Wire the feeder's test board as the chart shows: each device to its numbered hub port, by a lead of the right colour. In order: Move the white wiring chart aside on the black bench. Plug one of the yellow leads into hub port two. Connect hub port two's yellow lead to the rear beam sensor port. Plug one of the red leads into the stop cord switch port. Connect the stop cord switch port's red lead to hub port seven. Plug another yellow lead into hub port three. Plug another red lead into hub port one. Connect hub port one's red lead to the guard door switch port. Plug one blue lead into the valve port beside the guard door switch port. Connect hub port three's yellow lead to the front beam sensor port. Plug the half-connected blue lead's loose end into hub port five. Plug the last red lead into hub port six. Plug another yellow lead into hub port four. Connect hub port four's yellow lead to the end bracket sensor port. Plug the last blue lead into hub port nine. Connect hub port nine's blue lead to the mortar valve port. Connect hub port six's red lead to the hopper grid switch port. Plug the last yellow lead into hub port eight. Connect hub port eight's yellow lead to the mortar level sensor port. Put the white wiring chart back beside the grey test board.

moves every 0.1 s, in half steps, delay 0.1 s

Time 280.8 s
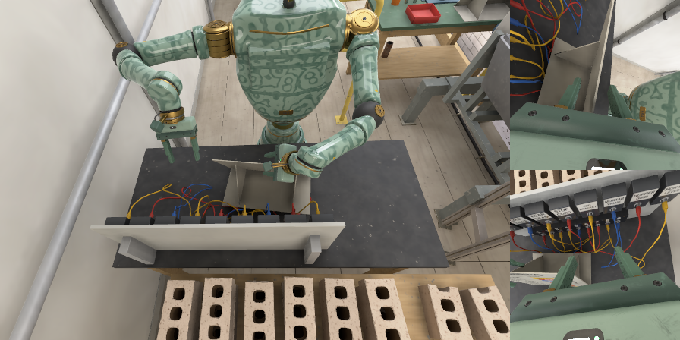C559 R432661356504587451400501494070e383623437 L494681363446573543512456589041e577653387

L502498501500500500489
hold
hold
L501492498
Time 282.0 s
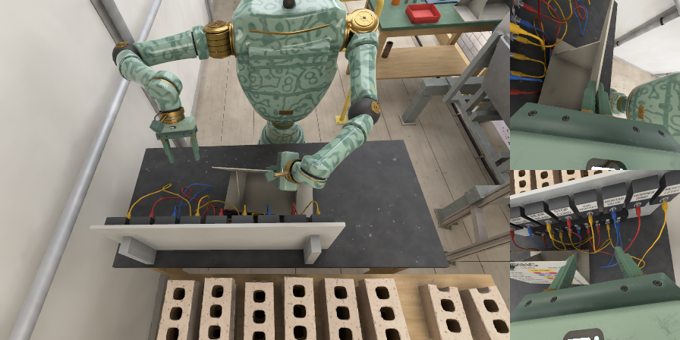C559 R432661356504587451400501494070e383623437 L496679356446571544510453588003e572648386

L502510494498498499500
L501508498
hold
hold
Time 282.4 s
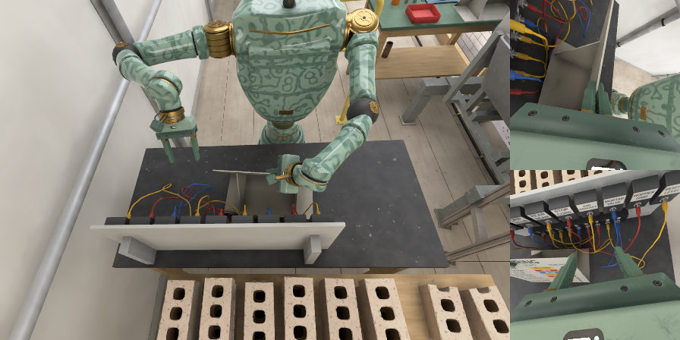C559 R432661357504587451400501494070e383623437 L496681354445571544510453588003e571648386

R500500500 L501504498501500498537
hold
L500504500500500500500
hold
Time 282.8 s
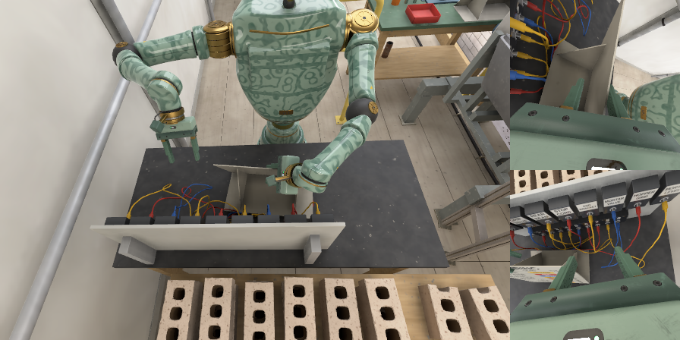C559 R432661356504587451400501494070e383623437 L496681354446571544509453588040e571648386

L502498501
L506492496
L512482492
L522470485
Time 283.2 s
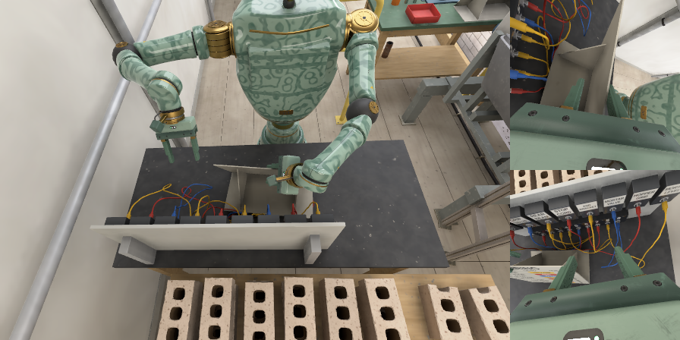C559 R432661356504587451400501494070e383623437 L497680354446571544509453588040e571648386

L531460479
L539450475
L544446480499498497500
L551442498498494495500
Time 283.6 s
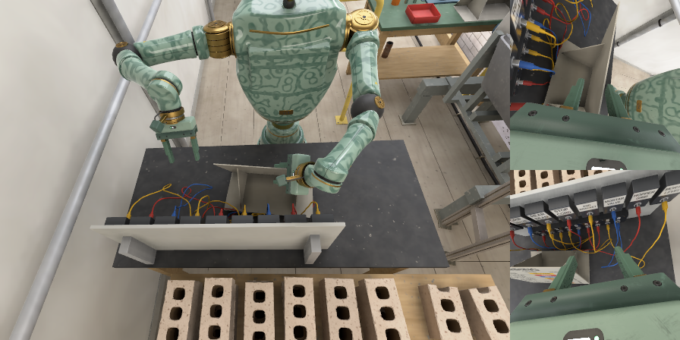C559 R432661356504587451400501494070e383623437 L502673350445571544509453588040e573643385

L557442520495492491500
L562444542495488487500
L564446558496484483500
L564452565498484484500
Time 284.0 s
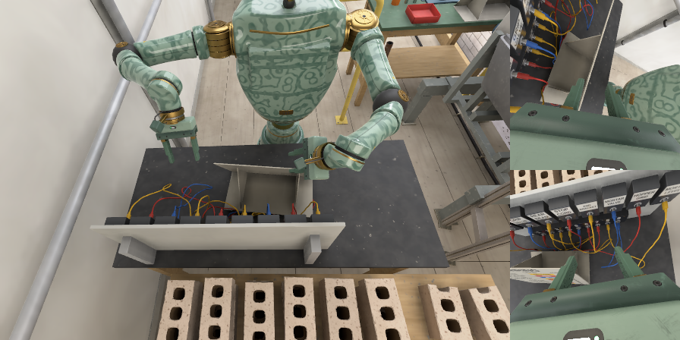C559 R433661356504587451400501494070e383623437 L516660354448577537498456590040e588639385

L556458561500488485500
L543466547501490487500
L528476532501494492500
L514488517
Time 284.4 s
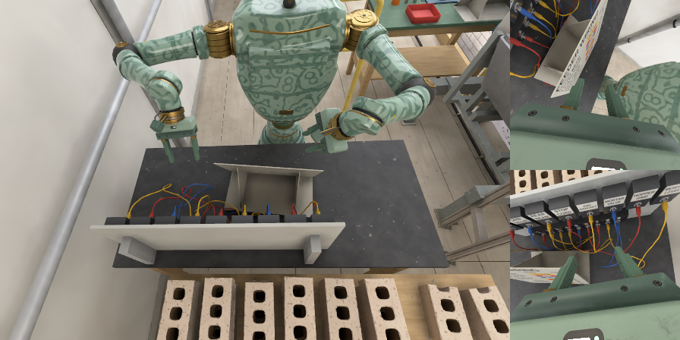C559 R433661357504587451400501494070e383623437 L526652365452582531486458590040e605634388

L506496507501500498500
hold
hold
hold
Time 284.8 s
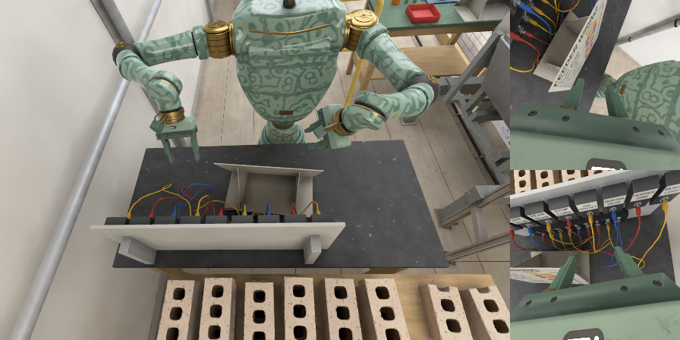C559 R432661356504587451400501494070e383623437 L527651366453583531485458589040e607632389

hold
hold
hold
hold
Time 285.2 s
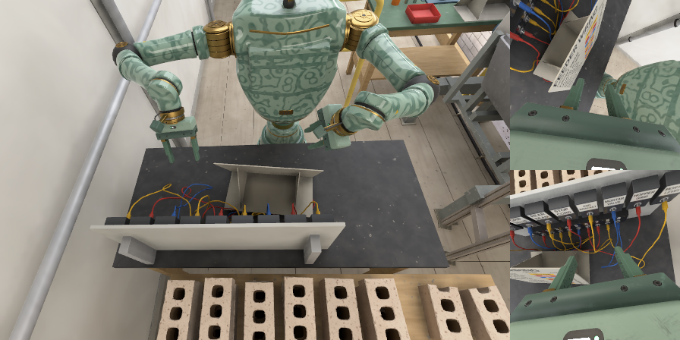C559 R432661356504587451400501494070e383623437 L527651366453583531485458589040e607632389

hold
hold
hold
hold
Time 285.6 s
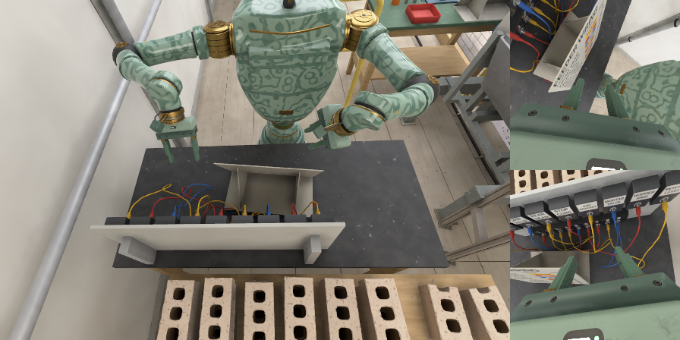C559 R432661356504587451400501494070e383623437 L527651366453583531485458589040e607632389

done
